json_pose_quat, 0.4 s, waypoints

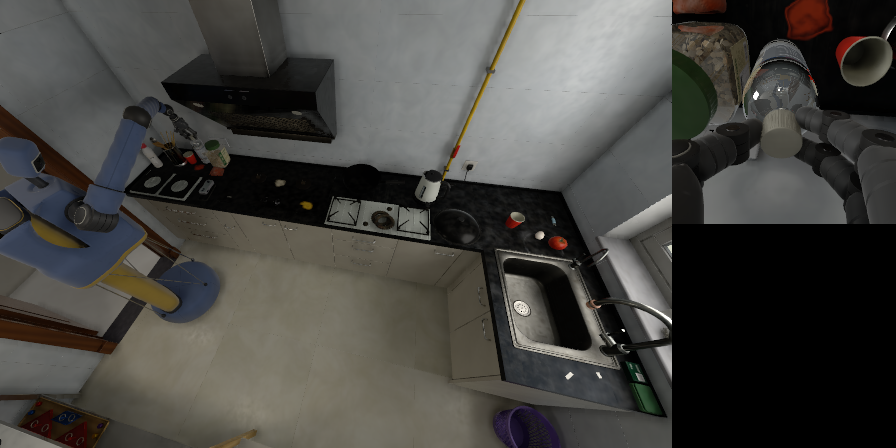R 924 247 1077, 23 7 -97, -32 95 0, 24, tips 0 -28 176, 15 19 179, -15 17 178. Base. Camera 110 -1654 2133, 49 33 -81, 51 -86 -4
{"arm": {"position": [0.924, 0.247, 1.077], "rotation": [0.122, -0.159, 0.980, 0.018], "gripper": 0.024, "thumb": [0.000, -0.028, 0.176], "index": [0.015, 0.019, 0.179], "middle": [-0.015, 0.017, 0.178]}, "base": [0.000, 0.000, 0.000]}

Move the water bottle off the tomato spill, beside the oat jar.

{"arm": {"position": [0.960, 0.263, 1.076], "rotation": [0.133, -0.158, 0.978, 0.019], "gripper": 0.010, "thumb": [0.000, -0.007, 0.168], "index": [0.015, 0.003, 0.172], "middle": [-0.015, 0.000, 0.171]}}
